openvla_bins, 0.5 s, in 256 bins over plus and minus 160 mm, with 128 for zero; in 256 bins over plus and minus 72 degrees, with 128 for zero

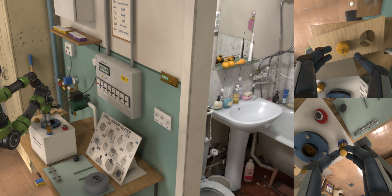R -598 157 1976, -1 92 38, 14 38 -92, 12, tips 0 -16 144, 12 13 146, -12 13 146. L -721 61 2299, -1 92 40, 91 -16 38, 56, tips 0 37 145, 12 -36 147, -12 -36 146. Base. Camera 1207, 1 -92 -40

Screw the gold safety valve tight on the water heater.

128 128 128 128 100 116 34 128 123 129 128 132 129 128 134 129 128 128 128 128 128 128 114 128 128 128 128 128 128 128 128 128 128 128 128
